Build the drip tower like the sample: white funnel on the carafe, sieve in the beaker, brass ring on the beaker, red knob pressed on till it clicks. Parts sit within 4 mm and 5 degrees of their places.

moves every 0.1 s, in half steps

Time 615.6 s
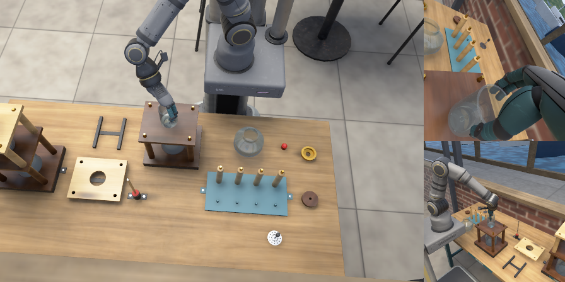C563 R469733392500600501559500419051t513506605i517570605m503569605e503640448

R500514500
R500514500
R498512499
R498508499
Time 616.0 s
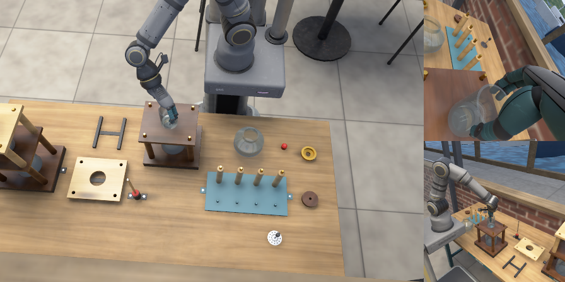C563 R469735392500600501559500419051t513506605i517570605m503569605e502641447

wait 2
R501504498t500513499i500492499m500495499
Rt500502500i500499500m500499500
Rt500499500i500501500m500501500
Rt500499500i500502500m500502500
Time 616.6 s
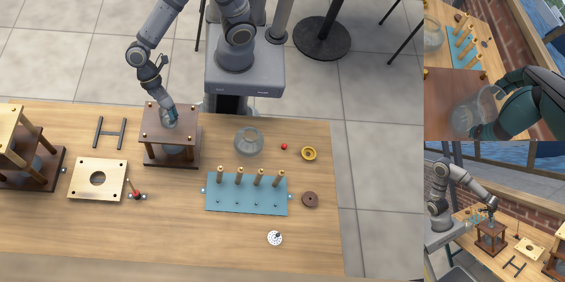C563 R469735392500600501559501419054t513504604i517571605m503571605e501641447

Rt500499500i500502500m500502500
R498498499t500498500i500503500m500503500
R498484499t500493500i500507500m500508500
R498464499i500508500m500509500
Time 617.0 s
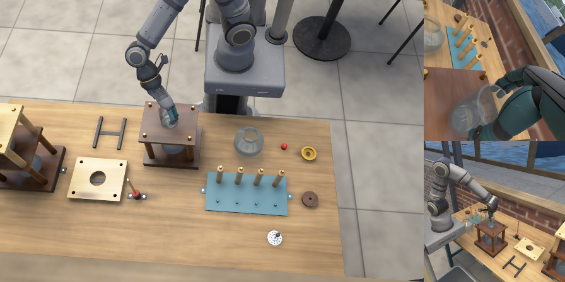C563 R469735392500600501559500419064t513500604i518577605m503576605e501641447

R500446500t500496500m500506500
R500438500i500502500
R501452498
hold
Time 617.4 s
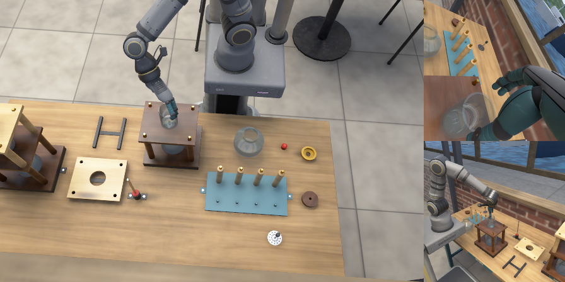C563 R469726392500600501559501419070t513498604i518581605m503580605e507639448

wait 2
R500498500
hold
R503492482t500506500i500494500m500495500
R510482450t500512500i500489500m500489500
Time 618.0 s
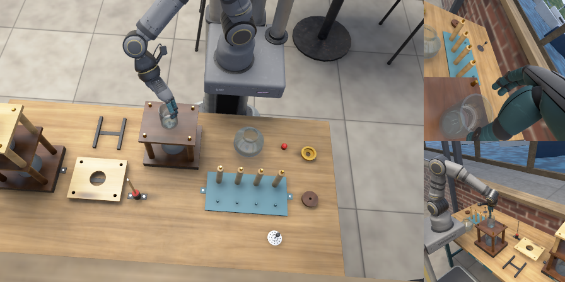C563 R469725392500600501559500419068t513499604i518579605m503579605e507639448

R525480414t500512500i500488500m500488500
R541490388t500512500i500488500m500488500
R556510377t500511500i500489500m500489500
R570528380500502500500t500502500i500499500m500499500
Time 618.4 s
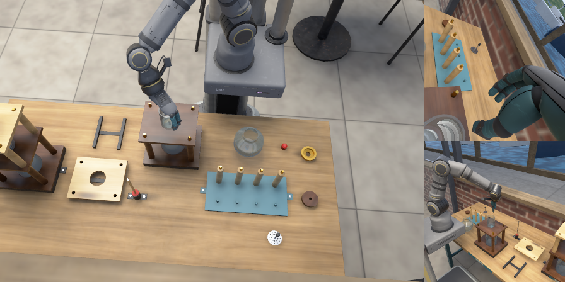C563 R474723377500600501559501419038t513513605i518564605m503564605e505640444

R579542387t500508499i500495499m500497499
R589552397498504499500t500502500i500497500m500497500
R595558406498506499500t500504500
R601560411497506500500t500505500i500496500m500498500
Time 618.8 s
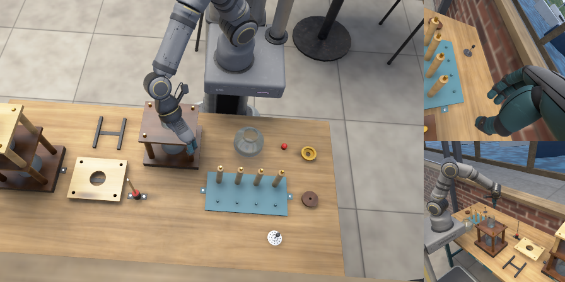C563 R488731359501600501558501418030t513518604i517560605m503561605e501643437

R602562416499508502500t500501500i500499500
R605562419499508502500
R606564422500508500500i500501500
R607564423498506499500i500501500
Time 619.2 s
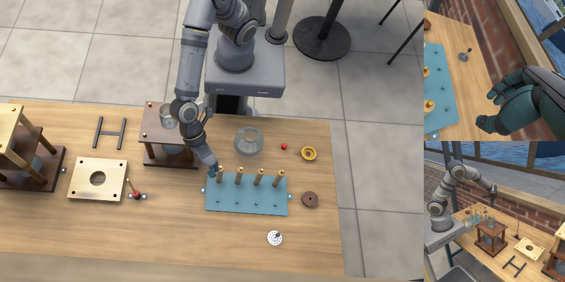C563 R504741346500600501554501416027t513519604i518559605m503560605e500647427

R607564423498506499500
R606566424497506500500
R606566424499508502500
R606566424
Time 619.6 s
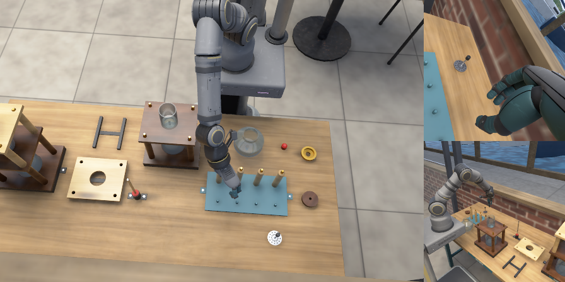C563 R522751333501600501551500414028t513519604i518559605m503560605e503655414

R606566424499506502500
R605568426498506499500
R605568426498506499500
R605566426497506500500
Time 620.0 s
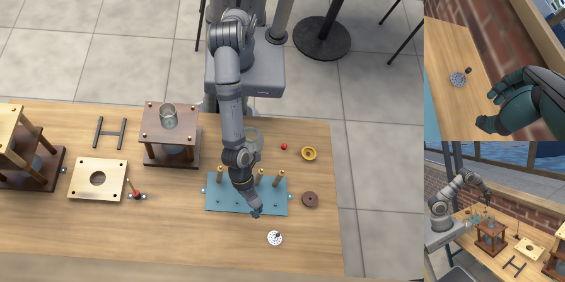C563 R539762321501600501548500412028t513519604i518559605m503560605e513665402

R605564429499504502500
R600560432499504502500
R590554440499504502500
R577546447
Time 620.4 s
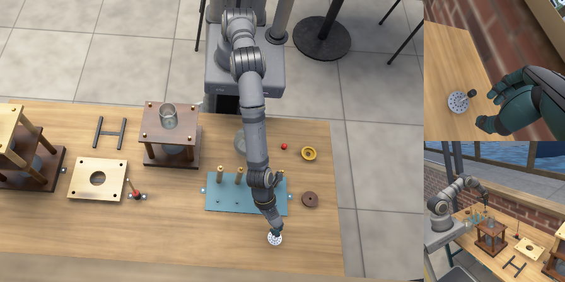C563 R555772310500600501546501411028t513519604i518559605m503560605e528678393

R556534462
R531520478
hold
hold
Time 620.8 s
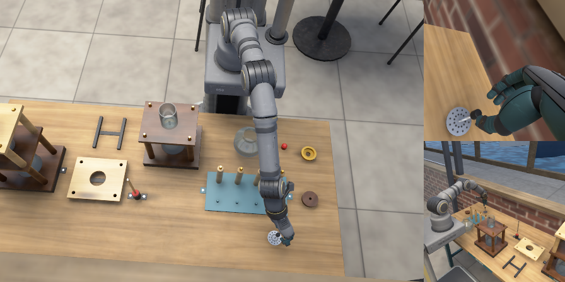C563 R562777305500600501545501411028t513519604i518559605m503560605e535687392

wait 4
R497498500
hold
hold
R496514499500502500500
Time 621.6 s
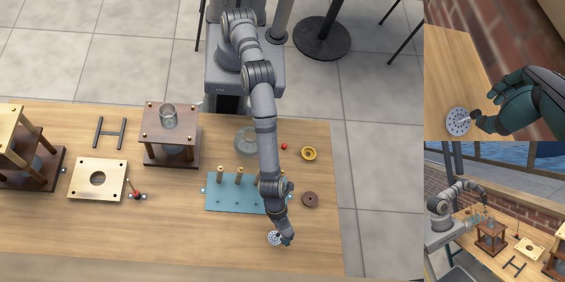C563 R562777305500600500545500411028t513519604i518559605m503560605e535687391

R494528498
R494540498
R497536498498502499500
R498524499
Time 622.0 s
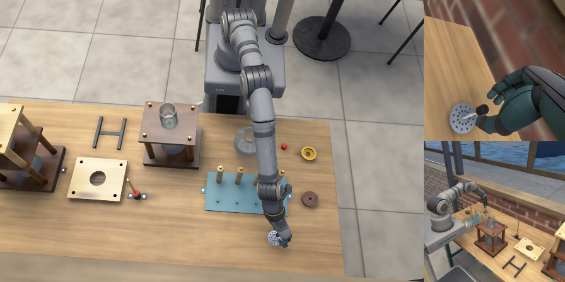C563 R562782305500600500544500410028t513519604i518559605m503560605e535691391

R500512500
hold
hold
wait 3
Rt500505500i500495500m500495500
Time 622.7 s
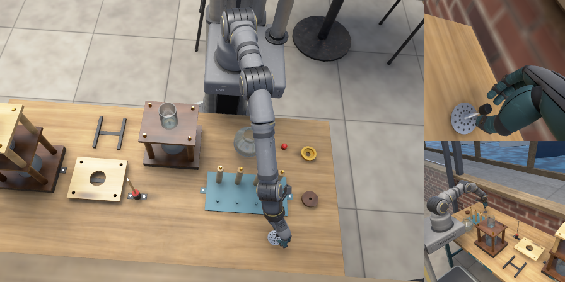C563 R562783305500600500544500410028t513519604i518559605m503560605e535692390

hold
Ri500495500m500495500
Rt500504500i500495500m500495500
Rt500504500i500495500m500495500
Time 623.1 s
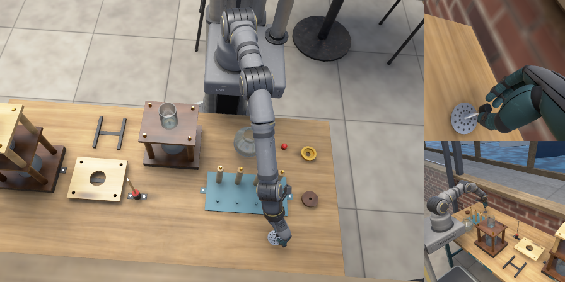C563 R562783305500600500544500410017t513524604i518553605m503554605e535692390

Ri500495500m500495500
Rt500504500i500495500m500495500
Rt500504500i500495500m500495500
Rt500499500i500499500m500495500
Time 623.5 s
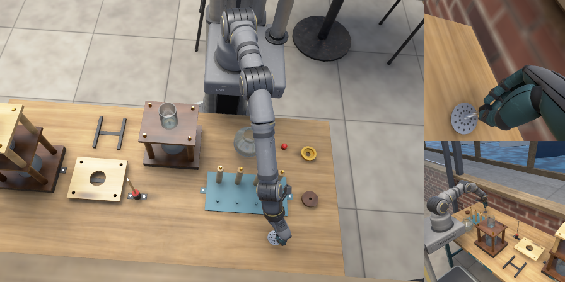C563 R562783305500600500544500410008t513527605i518549606m503548605e535692390

Rt500499500m500495500
Rt500505499i500496499m500500499
Rt501511497i500493498m501500499
Rt500508498i500495498
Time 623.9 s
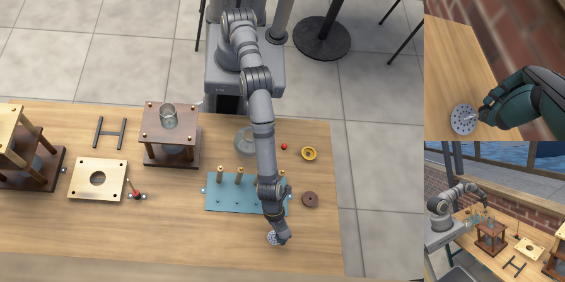C563 R562783305500600500544500410007t513528605i518547606m503547605e535692390

hold
Ri499495498m500498499
Rt501507498
hold
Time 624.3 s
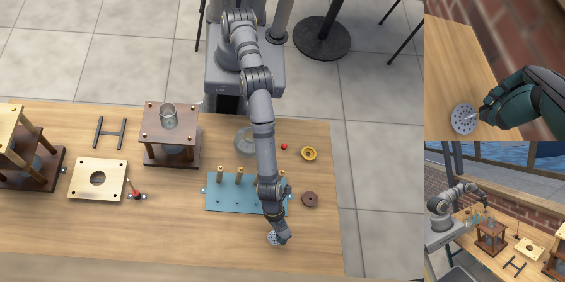C563 R562783305500600500544500410007t512528605i518548605m504547605e535692390

hold
R497490500
R497476500i500494498
R490458503500502500500
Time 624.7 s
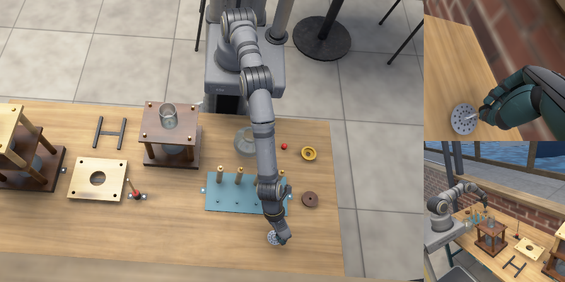C563 R562783305500600500544500410007t513528604i518548605m503547605e535691391

R480442507500506500500t501508498
R461430516500512500500
R439418525500520500500m500497499
R420410530500526500500i499494498
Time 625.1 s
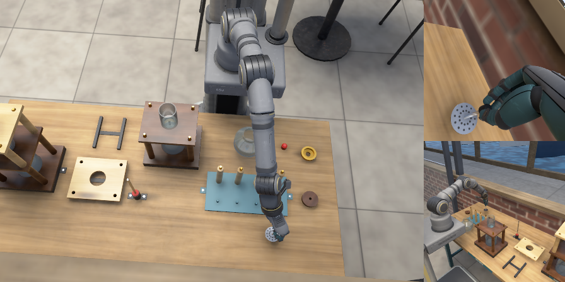C563 R557772306500600499539499408006t513528605i518547605m503547605e533681393

R407406538503530500500t502508498
R397404541502534501500t502509498i499493498
R393406543502534501500
R393406543500536500500
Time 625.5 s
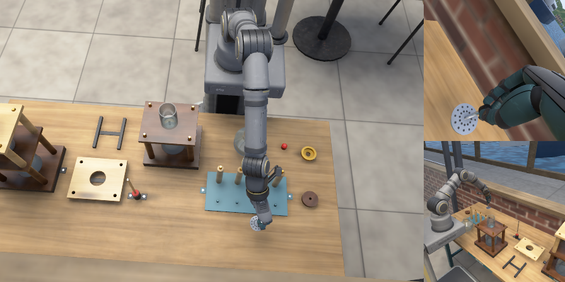C563 R541757313500600499522500402006t513528605i518548606m503547605e529664401

R392408542501536498500t501509497
R391410543503538500500
R391412543502538501500
R393414543502536501500
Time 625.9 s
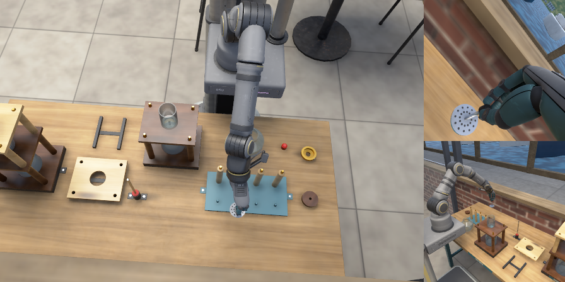C563 R524743320500600500502500400006t513528605i518548606m503547605e529653411

R399420539500534500500
R420436530502526501500
R451460519
hold
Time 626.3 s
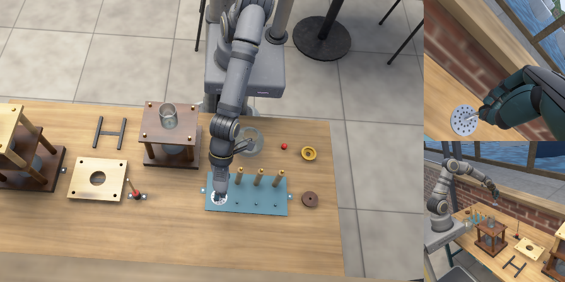C563 R510732325500600500486500401006t513529605i518548606m503547605e529647418

R494496501500502500500
hold
R498500499
hold
B499500500
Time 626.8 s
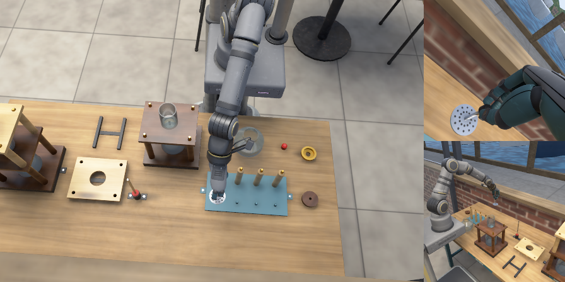C563 R510731325500600500485500401006t513529605i518548606m503547605e529647418

B492500500
B480500500
B465500500
B452500500
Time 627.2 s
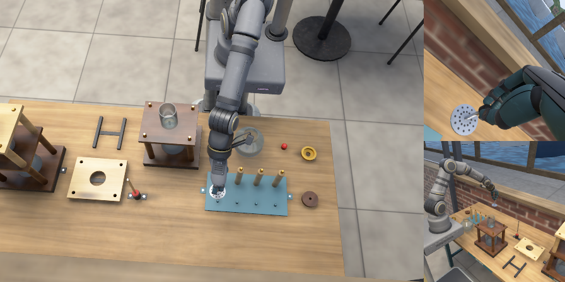C563 R510732332500600500485500401006t513529605i518548606m503547605e529647425

B442500501
B436500501
B435500500
B437500500
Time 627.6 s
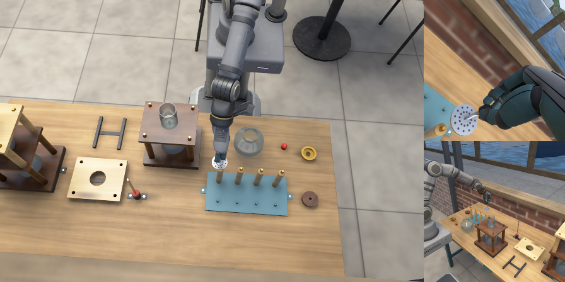C563 R512731357500600500485500401006t513529605i518548606m503547605e531647450

B444500500
B454500501
B467500500
B482500500
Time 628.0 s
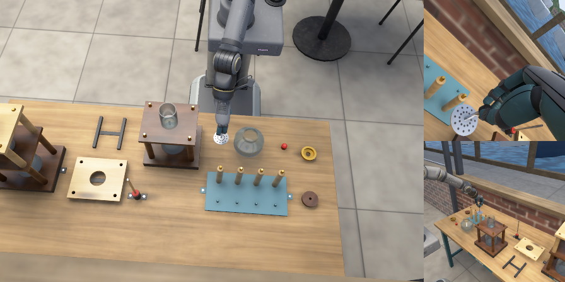C563 R513731377500600500485500401006t513529605i518548606m503547605e532647469

hold
hold
hold
hold
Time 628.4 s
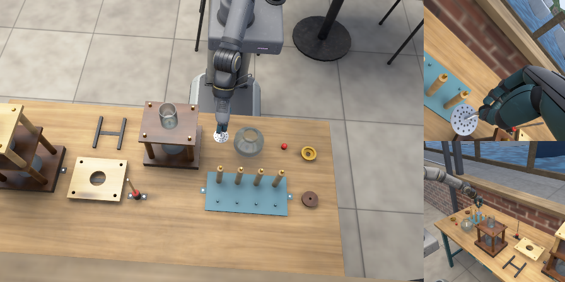C563 R513731377500600500485500401006t513529605i518548606m503547605e532647470

hold
hold
R494496501
R477478508
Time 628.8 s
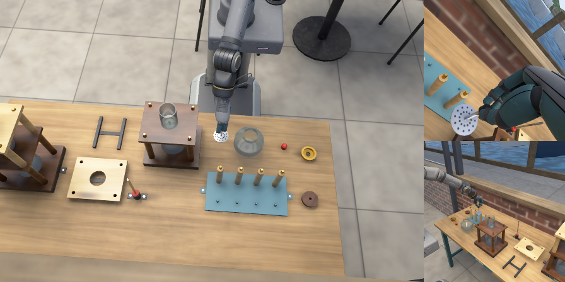C563 R513731378500600500485500401006t513529605i518548606m503547605e532647470

R452456514500502500500
R428434523500504500500t500508497
R411422526500506500500
R403416530500506500500
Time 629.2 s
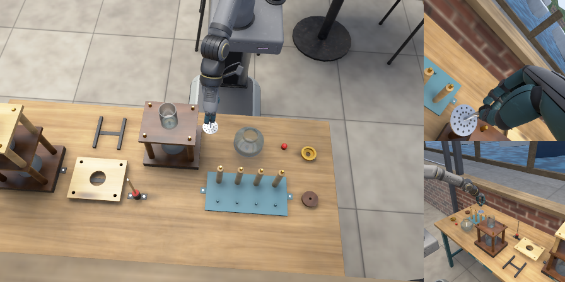C563 R502721381500600500483500401006t513528604i518547606m503547605e529644475

R397418531500506500500
R393424533500506500500
R389436535500506500500
R391460536502506501500
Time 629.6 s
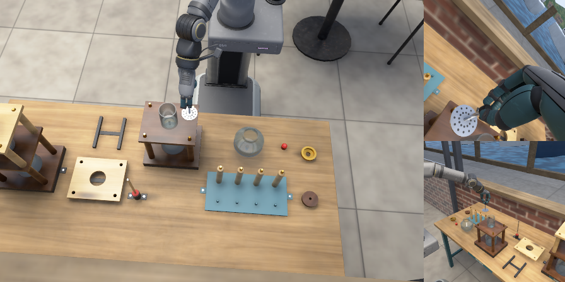C563 R485709386500600500480500402006t513528604i518547606m503547605e524642479

R395484534502506501500
R411508529
R428520523500504500500
R454520515
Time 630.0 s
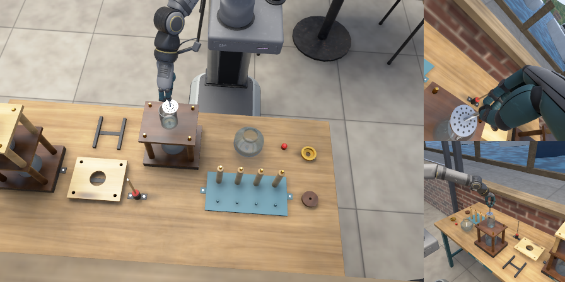C563 R471710391500600500477500403006t513528604i518547606m503547605e519643478

hold
hold
hold
hold
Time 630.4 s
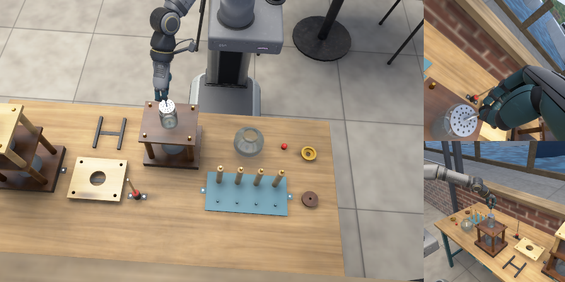C563 R469711392500600500477500403006t513528604i518547606m503547605e518643478

hold
hold
R501500498
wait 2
R501502498498500499500
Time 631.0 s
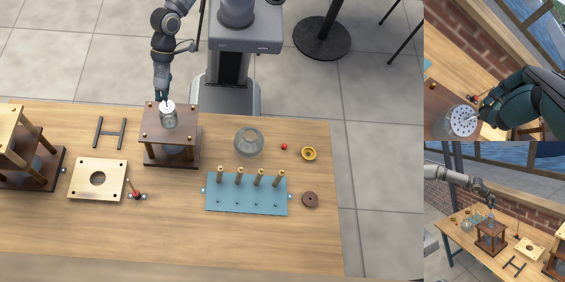C563 R469711392500600500477500403006t513528604i518547606m503547605e518643478

R501506498496500499500
R501510498493500500500
R501512498493500500500
R500514500
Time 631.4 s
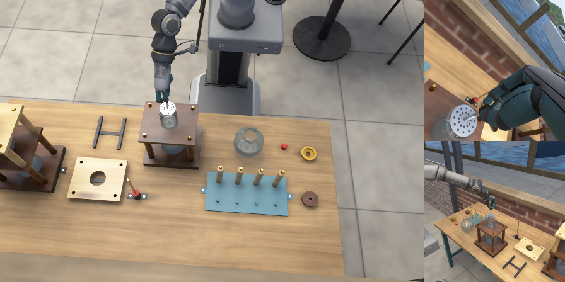C563 R470713392500600497477497403006t513528604i518547606m503547605e518643478

R500514500
R500516500
R500516500
R500516500
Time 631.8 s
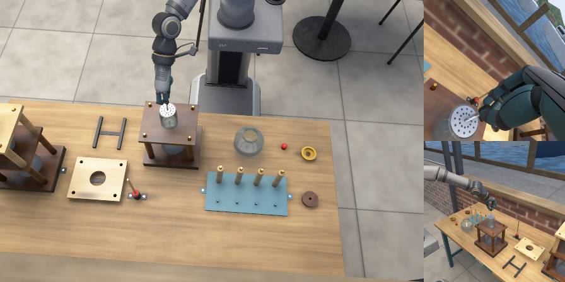C563 R470715392500600496477496403006t513528604i518547606m503547605e518643478

R500514500
R500510500t502508498i499493497
hold
hold
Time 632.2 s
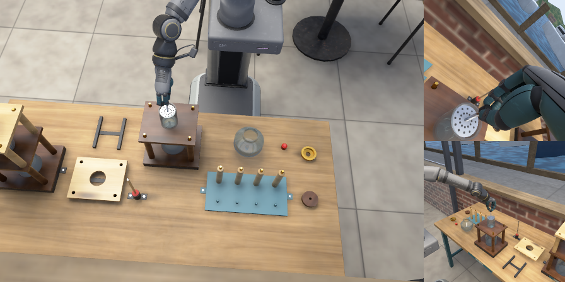C563 R470717392500600496477496403006t513528604i517547605m503546605e517644478

R498500499
hold
hold
hold
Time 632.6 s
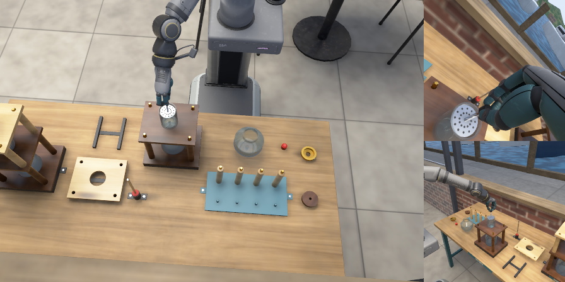C563 R470717392500600496477496403006t513528604i517547605m503546605e517644478

R500518500
R499538502
R499556502
R499560504
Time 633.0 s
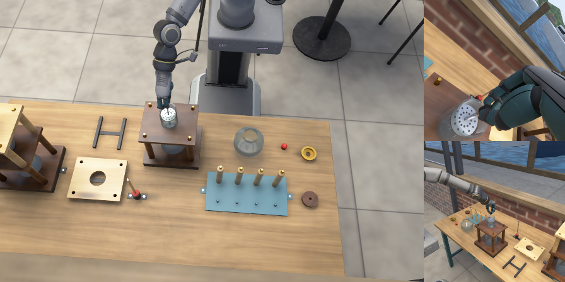C563 R469723392500600496477496403006t513528604i517547605m503546605e516645476

R500556503
R499548504499500502500
R499540502
R499530502
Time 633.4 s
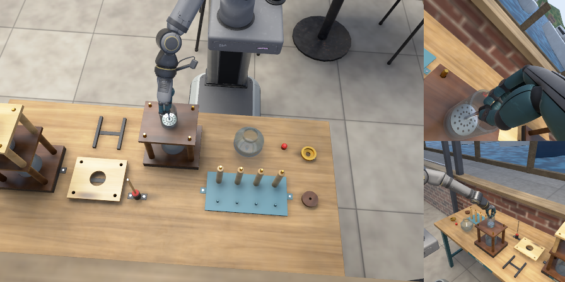C563 R469731392500600496477496403006t513528604i517547605m503546605e514646475

R499518502
R500510500
hold
Rt500509498i500493498
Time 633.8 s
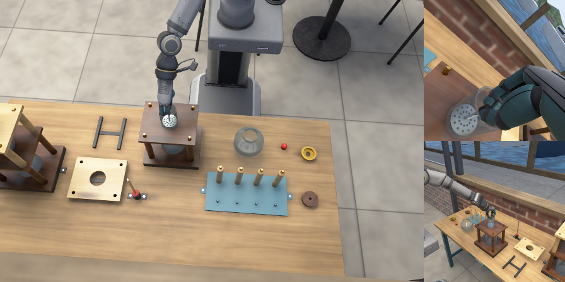C563 R469733392500600496477496403006t513528604i517547605m503546605e513647474

hold
hold
Rt500504499i500497499m500499500
Rt501500500i499500500m500499500
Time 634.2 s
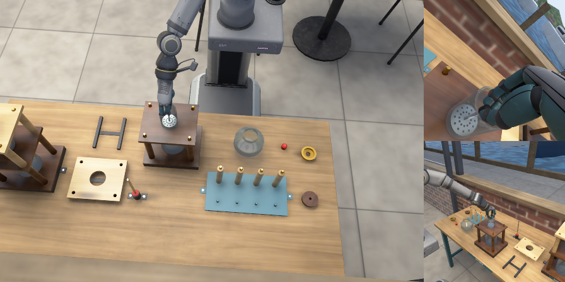C563 R469733392500600496477496403007t513527605i518547606m503546605e513647474

R500502500t500499500i499501500m500501500
Rt500498500i500502500m500502500
Rt500498500i500502500m500503500
R498498499t500497500i500503500m500504500
R498476499t500496499m500505500
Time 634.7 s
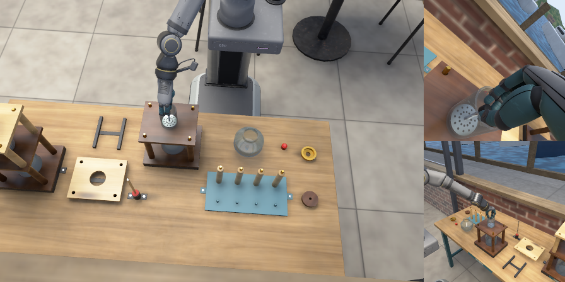C563 R469733392500600496477496403009t513526605i517550606m503546604e513647474

R498454499t500495500m500506501
R498454499m500506501
R501470498t500501500i500502499m500504500
R500490500t500503500m500501500
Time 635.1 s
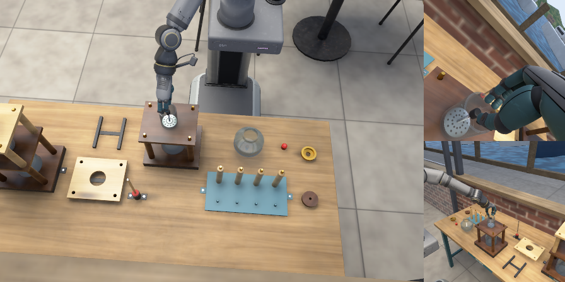C563 R469727392500600496477496403017t513522605i517552606m503553605e515645476

hold
hold
R532492494500494500500t499497500i500504500m500504500
R567488487500486500500t499491500i500509500m500509500
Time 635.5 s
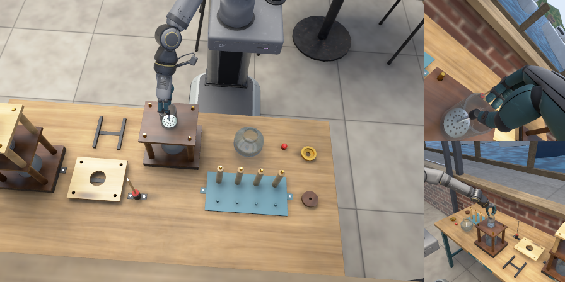C563 R470726392500600496477496403017t513525604i517554605m503554605e515645476

R605488483501478498500t500486500i500514500m500514500
R623498482503472500500t500483500i500517500m500517500
R632512484503468500500t500482500i500518500m500518500
R632526486502466501500t500483500i500516500m500516500
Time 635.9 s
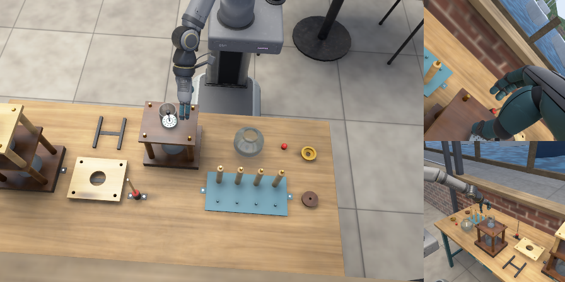C563 R488725389500600497491497400053t513507605i517573605m503573605e520643478

R632540491500466500500e521500496
R630548492500466500500
R626556494501466498500m500502500
R625560496501466498500
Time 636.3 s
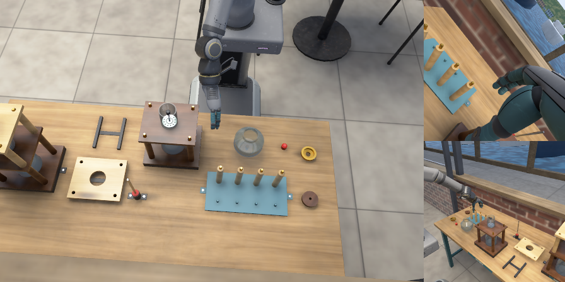C563 R509733388501600497510497401075t513495605i517583605m503583605e523643477

R622562496501466498500
R622564496501466498500
R622564496502468501500
R622566496502468501500
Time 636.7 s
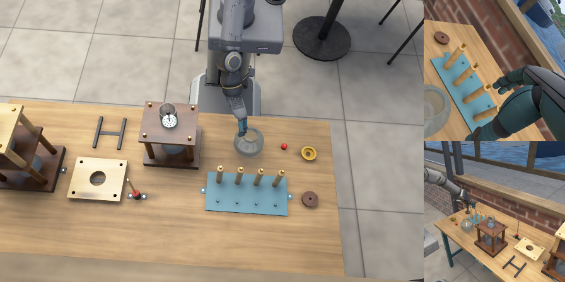C563 R529743387501600498529498404075t513495605i517583605m503583605e523646472

R620568497500468500500
R620568497501466498500
R618568498501466498500
R620568497500466500500
